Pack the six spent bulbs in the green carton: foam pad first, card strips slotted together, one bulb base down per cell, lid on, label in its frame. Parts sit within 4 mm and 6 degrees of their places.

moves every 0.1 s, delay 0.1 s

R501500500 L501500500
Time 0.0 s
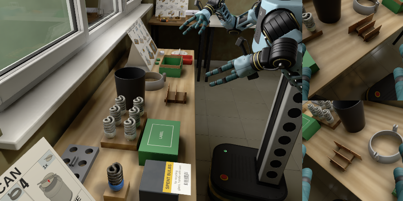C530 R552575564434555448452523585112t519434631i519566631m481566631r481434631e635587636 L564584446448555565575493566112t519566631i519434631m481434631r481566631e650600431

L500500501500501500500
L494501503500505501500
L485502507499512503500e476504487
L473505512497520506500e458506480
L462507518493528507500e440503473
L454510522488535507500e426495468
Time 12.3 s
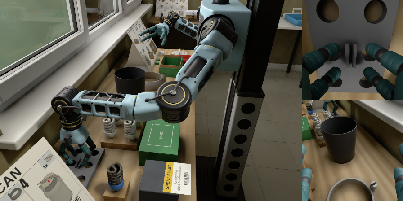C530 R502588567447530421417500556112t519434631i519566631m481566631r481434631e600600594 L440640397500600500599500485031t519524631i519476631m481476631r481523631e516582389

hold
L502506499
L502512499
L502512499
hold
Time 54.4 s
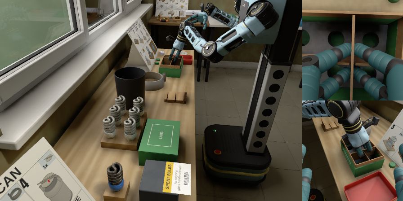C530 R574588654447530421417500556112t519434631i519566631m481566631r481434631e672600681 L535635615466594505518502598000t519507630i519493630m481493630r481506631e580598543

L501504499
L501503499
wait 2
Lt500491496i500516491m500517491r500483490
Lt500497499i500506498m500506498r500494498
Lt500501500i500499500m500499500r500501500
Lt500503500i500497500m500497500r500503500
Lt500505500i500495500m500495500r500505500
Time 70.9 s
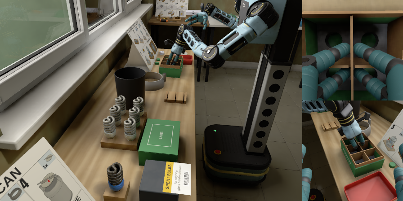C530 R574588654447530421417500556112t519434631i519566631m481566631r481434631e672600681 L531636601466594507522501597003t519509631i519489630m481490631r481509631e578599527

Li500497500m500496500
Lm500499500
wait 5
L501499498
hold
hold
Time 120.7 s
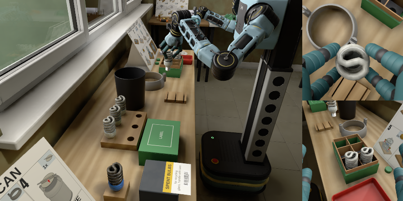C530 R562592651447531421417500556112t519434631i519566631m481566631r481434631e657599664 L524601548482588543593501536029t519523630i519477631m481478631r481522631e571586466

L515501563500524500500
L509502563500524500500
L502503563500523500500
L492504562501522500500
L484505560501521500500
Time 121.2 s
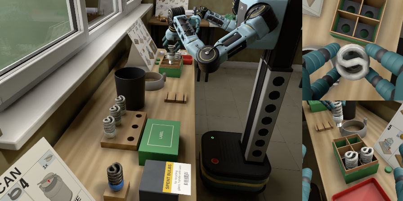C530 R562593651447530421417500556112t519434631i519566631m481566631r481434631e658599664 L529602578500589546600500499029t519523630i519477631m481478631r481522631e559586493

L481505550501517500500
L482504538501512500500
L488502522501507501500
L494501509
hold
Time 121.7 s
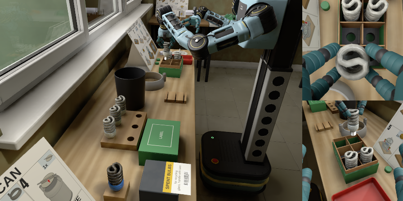C530 R562593651447530421417500556112t519434631i519566631m481566631r481434631e658599664 L523604595511589545598499479029t519523630i519477631m481478631r481522631e555580508

hold
hold
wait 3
L500499498
hold
L500499498
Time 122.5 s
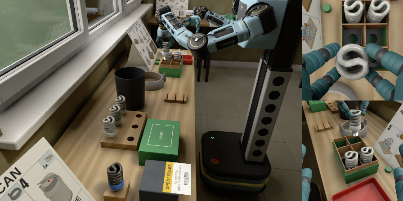C530 R562593651447530421417500556112t519434631i519566631m481566631r481434631e658599664 L522604596510589545598500478029t519523630i519477631m481478631r481522631e555580509

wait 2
L504499511
L508501524500499499500
L511508535
L511518537500499499500
L507530526501500497500
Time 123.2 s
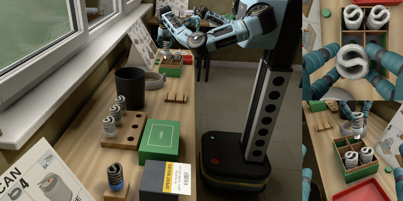C530 R562593651447530421417500556112t519434631i519566631m481566631r481434631e658599664 L523605602511589545598499479029t519523630i519477631m481478631r481522631e555579514

L501537512503500495500
L498536502503500494500
L496531497503499494500
L497523497503499495500
L497515497502500496500
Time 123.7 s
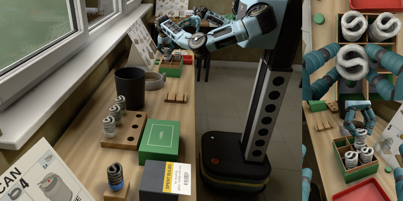C530 R562592651447531421417500556112t519434631i519566631m481566631r481434631e658599664 L524618608517587547597493479029t519523630i519477631m481478631r481522631e558582520

L498509498502500497500
L499505498501500498500
L499503498
L498501497500500501500
L498500498499500502500
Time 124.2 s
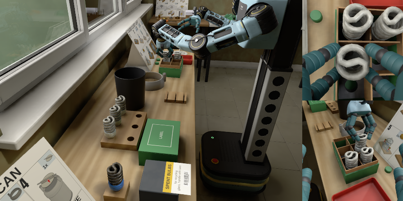C530 R562593651447530421417500556112t519434631i519566631m481566631r481434631e658599664 L523623608521585549597489479029t519523630i519477631m481478631r481522631e559584521

L499500498499500503500t500489497i499518494m499518494r499482494
L501500499499500503500
L502501499499500503500i499518494m499518494r499482494
Li499518494m499518494r499482494
Li499518494m499518494r499482494
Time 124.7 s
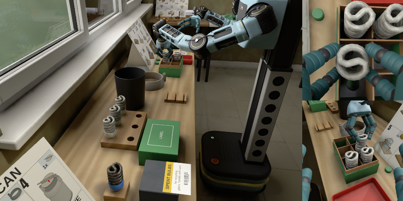C530 R562593651447530421417500556112t519434631i519566631m481566631r481434631e658599664 L523623608518586548597492479029t519523630i519477631m481478631r481522631e559584521

L501499499500500501500i499518494m499518494r499482494
Li499518494m499518494r499482493
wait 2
L501500499
hold
L502501499500500501500
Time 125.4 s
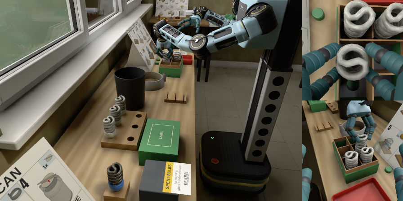C530 R562593651447530421417500556112t519434631i519566631m481566631r481434631e658599664 L523624608517586548597493479029t519523630i519477631m481478631r481522631e559584520

L503501500
L504502500499500502500e499499498
L506502501499500503500i499518494m499518494r499482494
L507503501499500504500i499518494m499518494r499482494
L507504501499500504500i499518494m499518494r499482494
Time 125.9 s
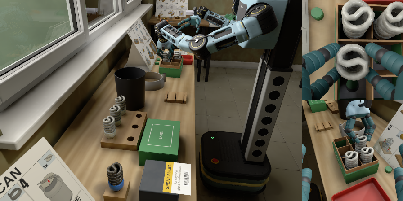C530 R562593651447530421417500556112t519434631i519566631m481566631r481434631e658599664 L524625608514587547598496479029t519523630i519477631m481478631r481522631e559584519

L506505500499500504500i499518494m499518494r499482494
L503505500499500503500i499518494m499518494r499482494
L502504499499500502500i499518494m499518494r499482494
L501503499i499518494m499518494r499482494
Li499518494m499518494r499482494
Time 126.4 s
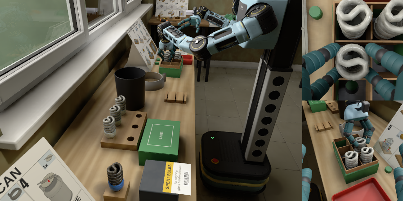C530 R562593651447530421417500556112t519434631i519566631m481566631r481434631e658599664 L525627609511588545598499479029t519523630i519477631m481478631r481522631e560586519

Li499518494m499518494r499482494
Li499518494m499518494r499482494
Li499518494m499518494r499482494
Lt500491497i499516494m499516494r499483494
Lt500496499i499508498m499508498r499492498
Lt500501500i500499500m500499500r500501500
Lt500503500i500497500m500497500r500503500
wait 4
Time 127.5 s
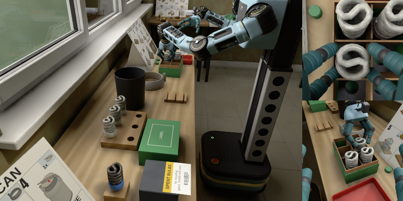C530 R562593651447530421417500556112t519434631i519566631m481566631r481434631e658599664 L525627609511589545598499479036t519526630i519474631m481475631r481525631e560586519

L501488499t500499500
L502475498
L509461497
L518455496m500498500r500501500
L534461494t500501500i500499500r500502500
L545471492
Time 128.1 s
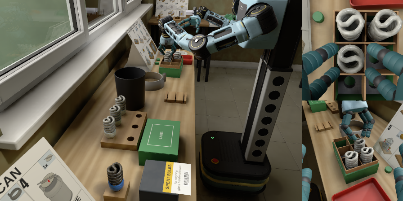C530 R562593651447530421417500556112t519434631i519566631m481566631r481434631e658599664 L527617608510589545598499479035t519525630i519474631m481475631r481525631e558584517

L546481492t500502501
L538488493
L524493495
Li500499500
hold
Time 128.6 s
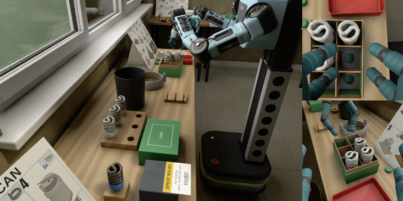C530 R562592651447530421417500556112t519434631i519566631m481566631r481434631e658599664 L543609606510589545598500479038t519527631i519473631m481473631r481527631e559587512

hold
hold
B504502500
B514509500
B527517500
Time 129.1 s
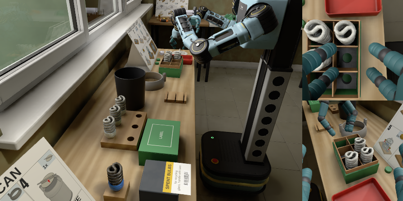C530 R561592651447530421417500556112t519434631i519566631m481566631r481434631e655599663 L543608606510589545598499479038t519527631i519473631m481473631r481527631e556587511

L496501497 B537523500
B540524500
B534521500
B521513500
hold
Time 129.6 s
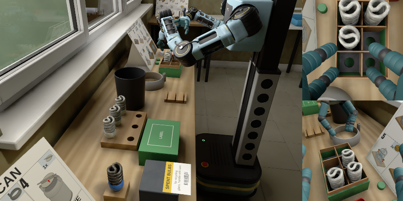C530 R539593641447531421417500556112t519434631i519566631m481566631r481434631e636599654 L521609596511588545598498479038t519527631i519473631m481473631r481527631e537587503

hold
hold
hold
hold
hold
